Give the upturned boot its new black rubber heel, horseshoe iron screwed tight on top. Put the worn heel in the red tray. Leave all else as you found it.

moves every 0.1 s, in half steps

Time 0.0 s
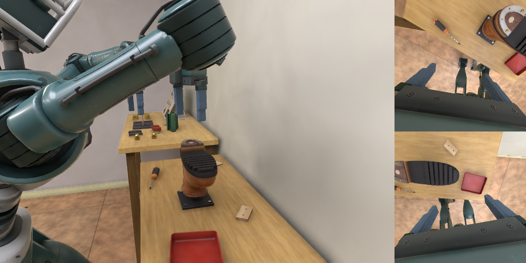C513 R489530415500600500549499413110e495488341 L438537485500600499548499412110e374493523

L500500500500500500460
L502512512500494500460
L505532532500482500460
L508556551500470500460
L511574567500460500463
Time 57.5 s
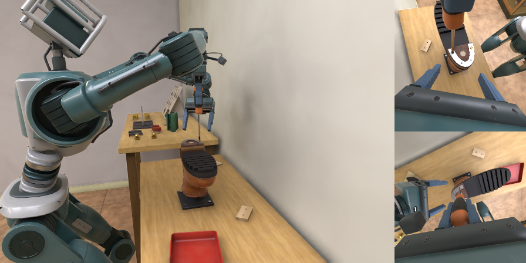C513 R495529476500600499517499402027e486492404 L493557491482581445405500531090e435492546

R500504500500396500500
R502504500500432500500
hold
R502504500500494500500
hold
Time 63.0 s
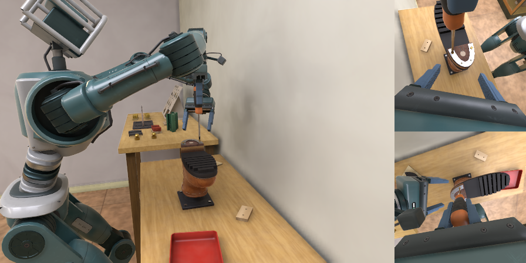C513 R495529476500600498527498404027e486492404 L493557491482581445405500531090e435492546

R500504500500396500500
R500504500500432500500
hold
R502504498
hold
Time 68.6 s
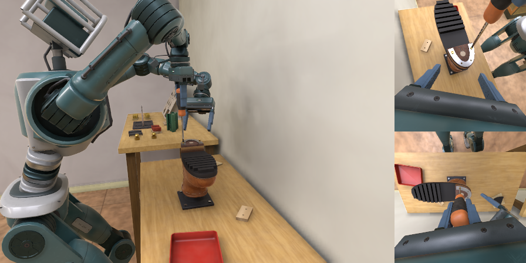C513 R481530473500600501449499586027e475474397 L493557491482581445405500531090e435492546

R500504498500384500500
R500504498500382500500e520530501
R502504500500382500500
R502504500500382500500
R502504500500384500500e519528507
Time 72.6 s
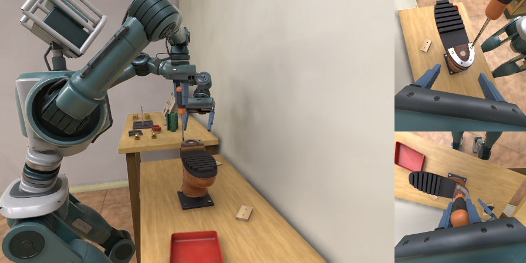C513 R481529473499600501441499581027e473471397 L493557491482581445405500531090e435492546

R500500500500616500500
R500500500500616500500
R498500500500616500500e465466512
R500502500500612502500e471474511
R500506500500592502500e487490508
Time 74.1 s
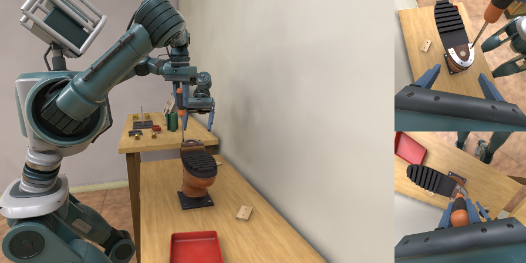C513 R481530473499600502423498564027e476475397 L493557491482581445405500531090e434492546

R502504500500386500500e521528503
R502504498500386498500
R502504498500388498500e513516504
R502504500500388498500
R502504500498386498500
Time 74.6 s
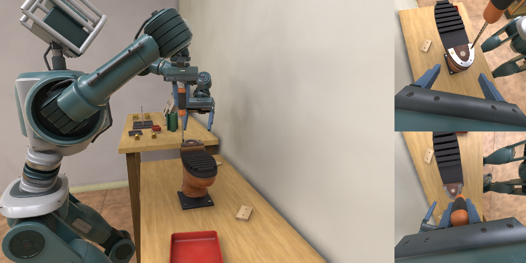C513 R481530473499600500408499460027e480481398 L493557491482581445405500531090e435491546

R502504500500386498500e515524508
R502504500500388500500
R502504500500388500500
R502504500500386498500e513524506
R502504500500386498500
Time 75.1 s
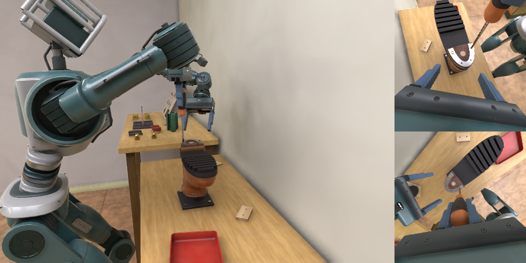C513 R481530473499600499475499403027e484487399 L493557491482581445405500531090e435492546

R502504500500386498500
R502504500500388500500e511524504
R500504500500388500500
R500504500500388498500
R500504500500394498500
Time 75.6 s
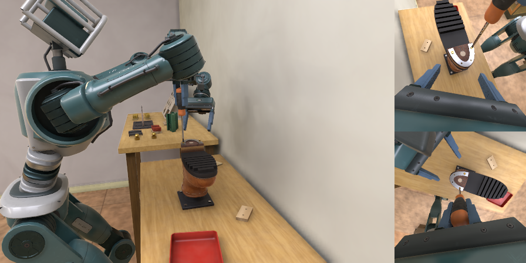C513 R480530473501600499575498433027e487493401 L493557491482581445405500531090e435492546

R502504500500430500500e504512501
R502504500500472500500
hold
R500504500
hold
R500498500
R500492500500506500500
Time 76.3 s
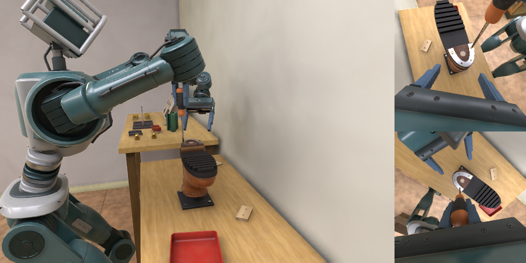C513 R481530473501600499587498450027e487494401 L493557491482581445405500531090e435492546

R502492500500546500500e487466492
R500494500500588500500e480456489
R502498500500612500500
R502500500500616500500
R502500500500616500500e487474494
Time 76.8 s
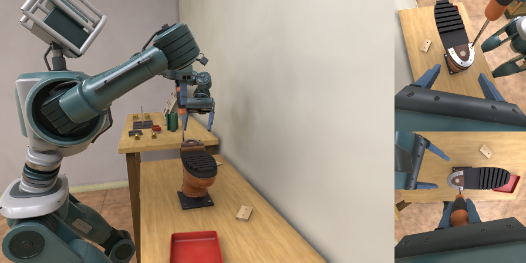C513 R481529473500600498531498405027e484487400 L493557491482581445405500531090e434492546

R500498500500614500500
R500498500500616500500
R500500498500616500500e483472495
R500500498500616500500
R500500498500616500500
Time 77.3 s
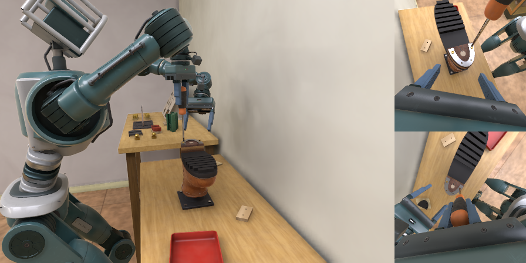C513 R481529473499600499434499425027e480480398 L493557491482581445405500531090e435492546

R500500500500616502500
R500500500500616502500
R500498500500616500500
R500498500500616500500
R498498500500616500500e474468500
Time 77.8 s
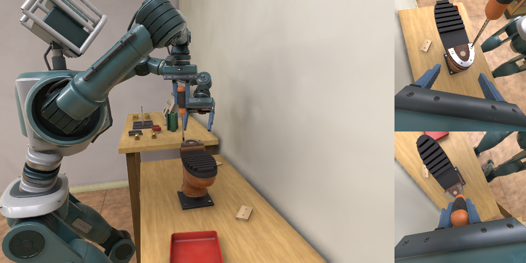C513 R481529473499600501402499520027e476475397 L493557491482581445405500531090e435492546

R498500498498616500500
R498500500498614500500e468464505
R500500500500616500500
R500498500500616500500
R500498500500616500500e465466510
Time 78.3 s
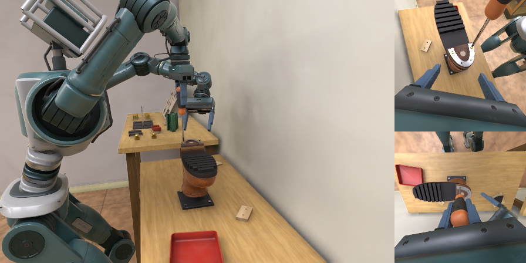C513 R481529473500600501468499595027e468466398 L493557491482581445405500531090e435492546

R500500500500616500500e473476510
R500502500500612500500e488490504
R500508500500592502500
R500510500500560502500e508506501
R500506500500494500500e525522494
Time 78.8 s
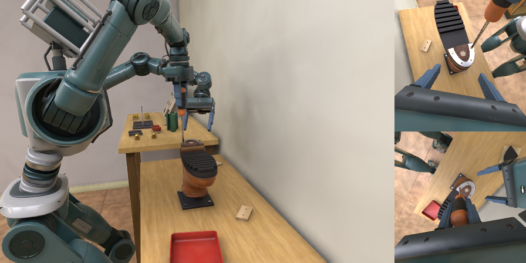C513 R481530473501600501551499586027e465463399 L493557491482581445405500531090e435492546

R500502500500430500500e535532488
R502504500500394500500
R500504498500388500500
R500504498500386500500
R502504498500386500500e526532496
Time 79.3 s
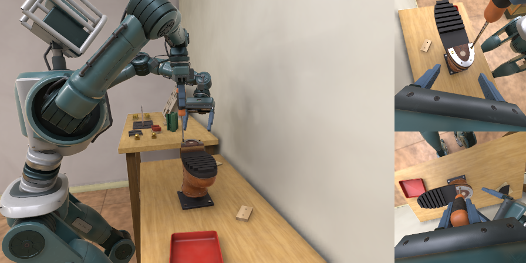C513 R481530473500600502483499598027e473471397 L493557491482581445405500531090e435492546

R502504498500386500500
R502504498500386500500
R502504500498386500500
R502504500498386500500e519526505
R502504498500386500500e511516504
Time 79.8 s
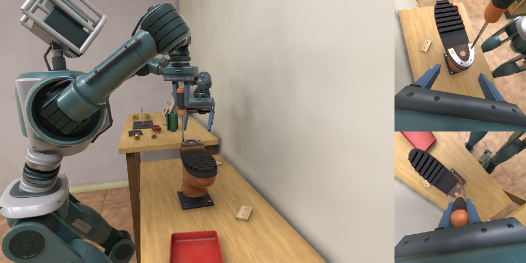C513 R481530473498600501404498528027e479479397 L493557491482581445405500531090e435492546

R500504498500386498500
R500504498500386498500
R502504500498386500500e515524508
R502504500498386500500
R502504500500388498500
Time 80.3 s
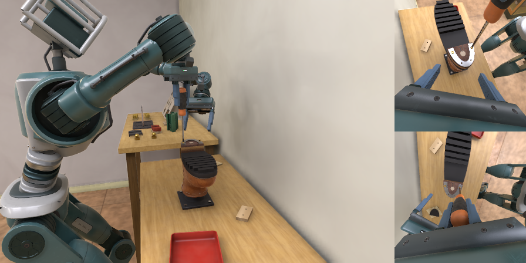C513 R481530473498600499424498435027e482484398 L493557491482581445405500531090e435492546

R502504498500386498500
R502504500500386500500e513522506
R502504500500386500500
R500504500500388498500
R500504500500388498500
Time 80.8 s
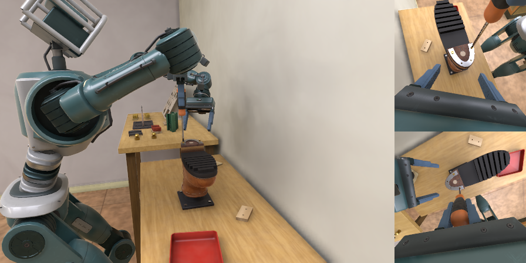C513 R481530473500600499514499401027e486491400 L493557491482581445405500531090e435492546

R500504500500386500500e509520505
R502504500500386500500e500502498
R500504500500394500500
R500504500500430500500e502504498
R500504500500470500500
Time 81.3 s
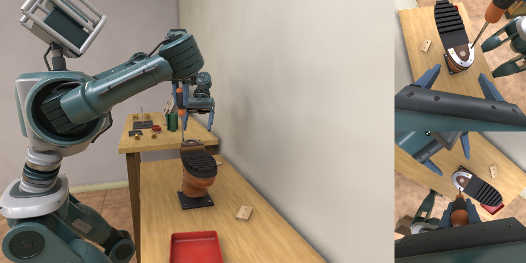C513 R481529473501600499585499448027e487493401 L493557491482581445405500531090e435492546

hold
hold
R500498500
R500492500500506500500
R500492500500546500500
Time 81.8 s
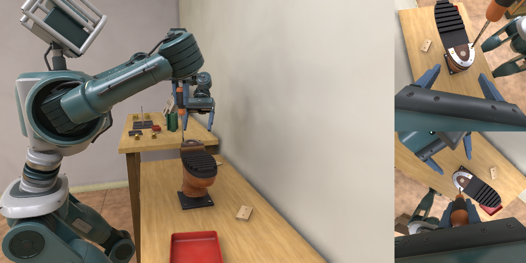C513 R481529473501600499584499446027e486492401 L493557491482581445405500531090e435492546

R500496500500588500500e489478496
R502500500500610500500
R502498500500614500500
R502498500500616502500e487474494
R500498500500616500500
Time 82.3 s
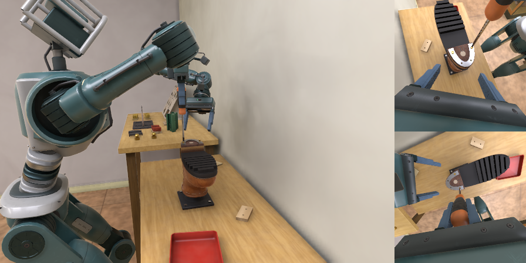C513 R481528473500600499501499400027e484487399 L493557491482581445405500531090e434492546

R500498498500616500500
R500500500500616500500e485474494
R500500500500616502500
R500500500500616500500
R500500498500616500500e479472495
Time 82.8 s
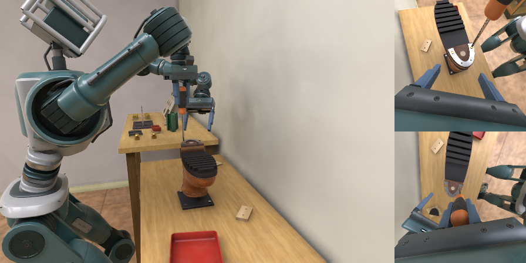C513 R481529473499600500414499449027e480480398 L493557491482581445405500531090e435492546

R500500498500616500500
R500498500500616500500
R500498500500616502500e476468500
R500500500500616502500
R500498498498616500500
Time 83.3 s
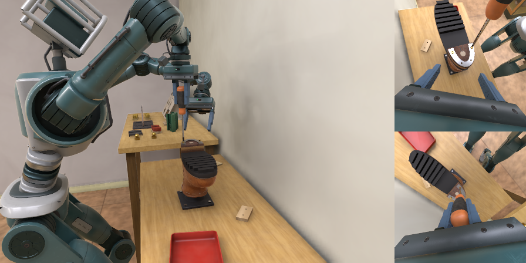C513 R481529473499600501413498549027e474472397 L493557491482581445405500531090e435492546

R498500500498616500500e470466505
R498500500500616500500
R498498500500614500500
R500498500500614500500
R500500502500616500500e477478510
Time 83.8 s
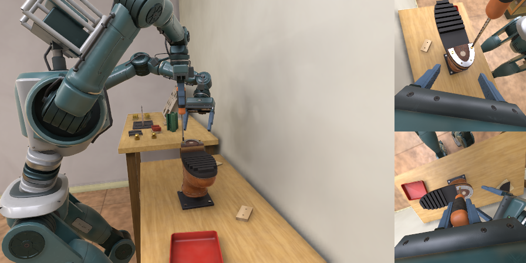C513 R481528473501600501499499600027e466464399 L493557491482581445405500531090e435492546

R500502500500612502500e494494503
R500506500500592502500
R500510500500560502500e508506501
R498508500498492500500e527524494
R500504500500430500500
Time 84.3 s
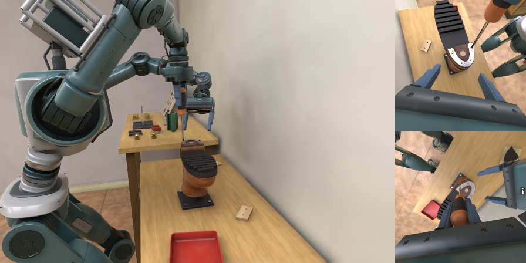C513 R480530473501600501540499592027e467464399 L493557491482581445405500531090e435491546

R502504498500396500500
R502504498500388500500
R502504498500386500500
R502504498500386500500e526532496
R502504498500386500500
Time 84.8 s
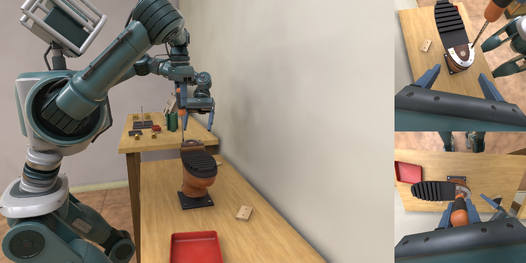C513 R481530473500600502445498584027e475473397 L493557491482581445405500531090e435492546

R502504498500386500500
R502504500498386500500
R502504500498386500500e513520506
R500504498500386500500
R500504498500386498500e512520502
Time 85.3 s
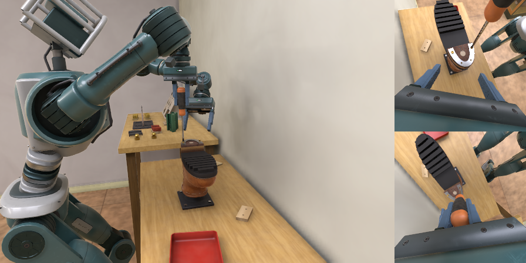C513 R481529473499600501400499499027e479480397 L493557491482581445405500531090e435492546

R502504498500386500500
R502504500500386500500
R502504500500386500500e515524508
R500504500500386498500
R500504500500386498500
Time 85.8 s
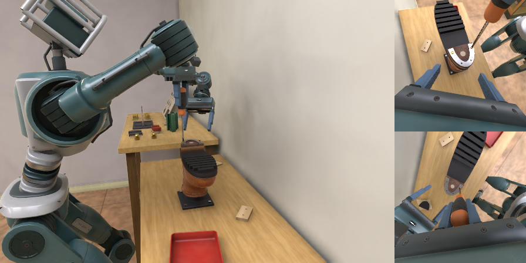C513 R481529473499600499447499415027e483486399 L493557491482581445405500531090e435492546

R502504500500386500500
R502504500500386500500e511522506
R500504500500386500500
R500504500500386498500
R500504500500386500500e504510501
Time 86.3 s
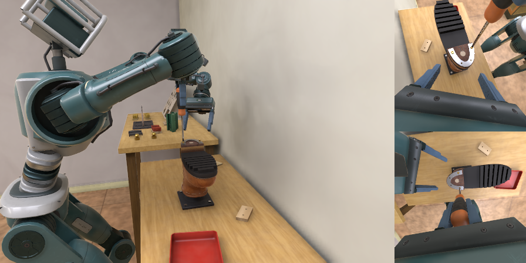C513 R481529473500600499543499410027e486492401 L493557491482581445405500531090e435492546

R500504500500386500500e500500498
R500504500500394500500
R500504500500430500500
R500504500500470500500
hold
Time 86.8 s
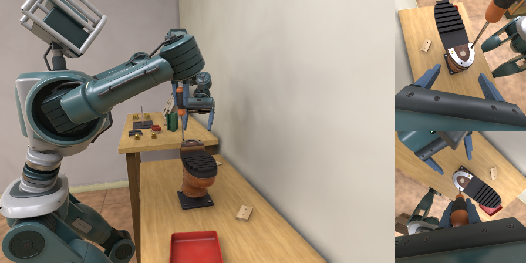C513 R480529473501600499586499450027e487494401 L493557491482581445405500531090e435492546

hold
R502498500
R502492500500506500500
R502492500500544500500e493484497
R500496500500588500500e489474496
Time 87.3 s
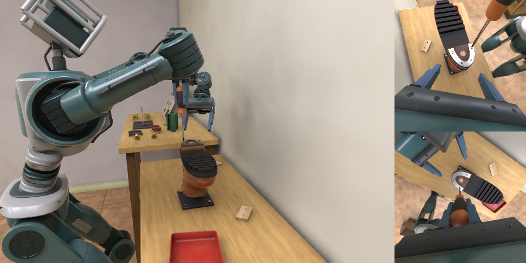C513 R481528473501600499574499433027e486492401 L493557491482581445405500531090e435492546

R500498500500612500500
R500498500500616500500
R502500500500616500500e487474494
R502500500500616502500
R500498500500616500500
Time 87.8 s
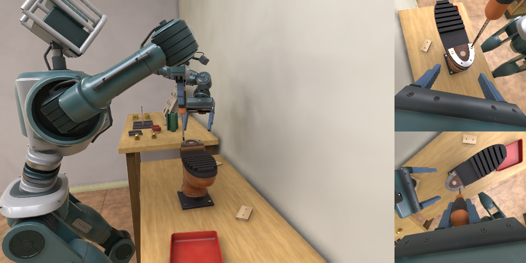C513 R481528473499600499479499402027e483486399 L493557491482581445405500531090e435491546

R500500498500616500500e483474495
R500500498500616500500
R500498498500614500500
R500498500500614500500e481470495
R500500500500616500500
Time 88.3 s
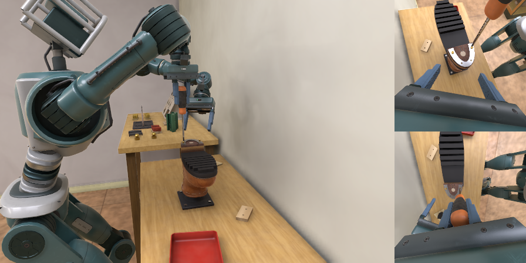C513 R481528473499600500405499468027e479479398 L493557491482581445405500531090e435492546

R498500500500616502500
R500500500500616502500e477470497
R500498500500616500500
R498498500498616500500
R498500498498616500500e472468502
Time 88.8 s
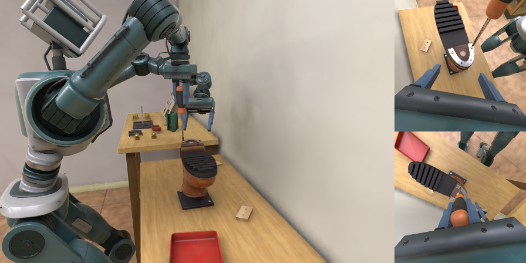C513 R481528473499600501419499558027e473471397 L493557491482581445405500531090e435492546

R500500500500616500500
R500498500500616500500e464464506
R500498500500614500500
R500500500500616500500e473476510
R500502500500612500500e485486506
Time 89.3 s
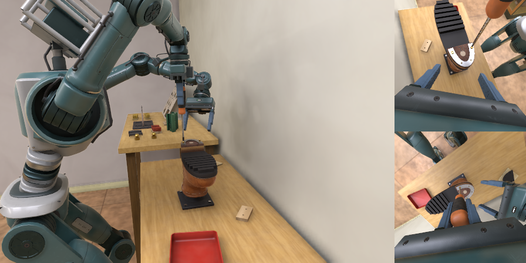C513 R481528473501600501520499598027e465463399 L493557491482581445405500531090e435492546

R500506500500592502500e501500504
R500510500500560502500
R500508500500492500500
R500502500500428500500
R500504500500396500500
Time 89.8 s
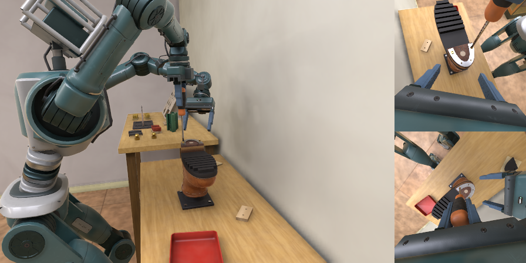C513 R481530473501600501522499598027e467465399 L493557491482581445405500531090e435492546

R502504498500388500500
R500504498500388500500
R502504498500386500500
R502504498500386500500e526532498
R502504498500386500500
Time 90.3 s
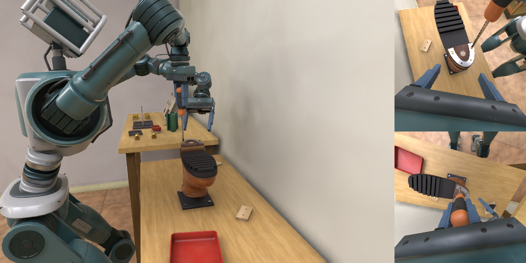C513 R481529473499600502430498571027e475474397 L493557491482581445405500531090e435492546

R502504500498386500500
R502504500498386500500e521528505
R502504498500386498500e513518504
R500504498500386498500
R502504498500386498500e515522506
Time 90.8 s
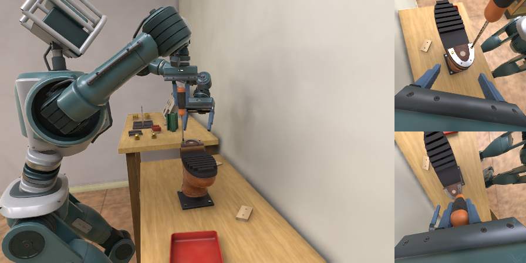C513 R481529473499600501402499479027e480480397 L493557491482581445405500531090e435492546

R502504500498388500500
R502504500498388500500
R502504500500386498500e515526506
R502504500500386498500
R502504500500386500500
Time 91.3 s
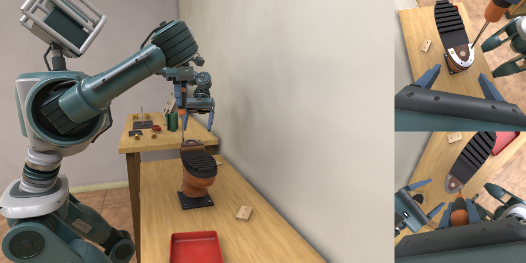C513 R481529473499600499456499410027e483486399 L493557491482581445405500531090e435492546

R502504500500386500500e513524506
R502504500500386498500
R500504500500386498500
R500504500500386498500e511524504
R502504500500386500500e504508499
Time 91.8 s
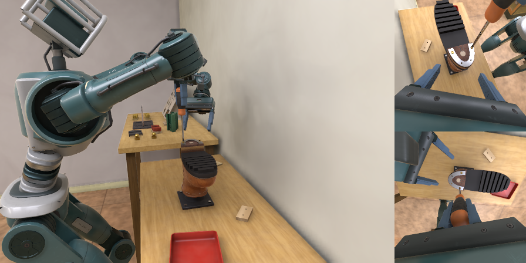C513 R480529473501600499560499420027e486492401 L493557491482581445405500531090e435492546

R502504500500394500500e499498496
R500504500500432500500
R500504500500470500500
R500504500500492500500
hold
hold
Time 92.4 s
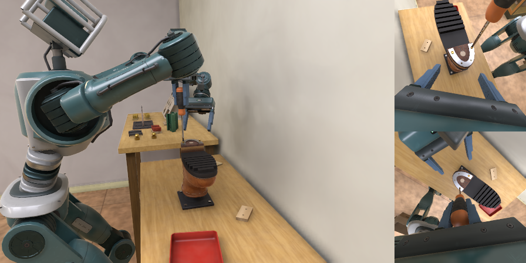C513 R480529473501600499587499450027e486492401 L493557491482581445405500531090e435492546

R500498500
R500492500500506500500
R500492500500546500500
R500496500500588500500e489478496
R502498500500612500500
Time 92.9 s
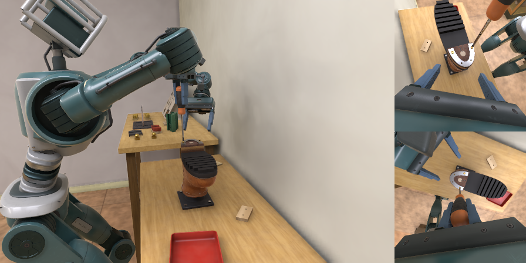C513 R480528473501600499567499426027e485490400 L493557491482581445405500531090e435492546

R502498500500616500500
R502500500500616502500e487474494
R502500500500616500500
R500498500500616500500
R500500498500616500500e483474495
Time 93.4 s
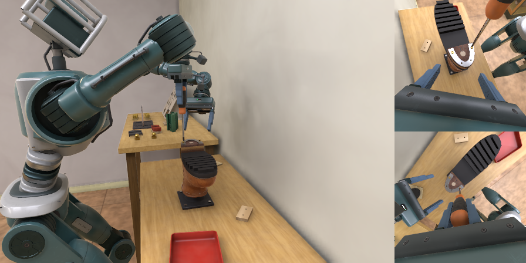C513 R481528473499600499460499408027e482484399 L493557491482581445405500531090e435492546

R500500498500616500500
R500498498500616500500
R500498500500616500500e479470497
R500500500500616502500
R500500500500616502500
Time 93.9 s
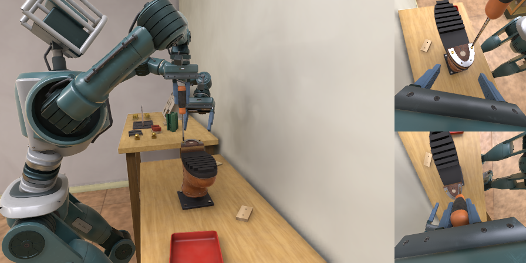C513 R481528473499600500401499489027e477476397 L493557491482581445405500531090e435492546

R500500500500616500500e476468500
R498498500498614500500
R498498500500614500500
R500500500500616500500e468466503
R500500498500616500500
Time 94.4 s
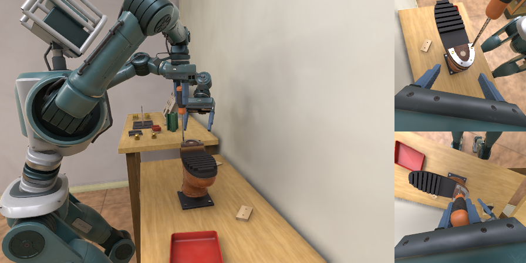C513 R481528473499600501432499574027e470468398 L493557491482581445405500531090e435492546

R498498500498616500500
R498498500500616502500
R500500500500616502500e483484505
R500502500500612500500e496496503
R500506500498594500500
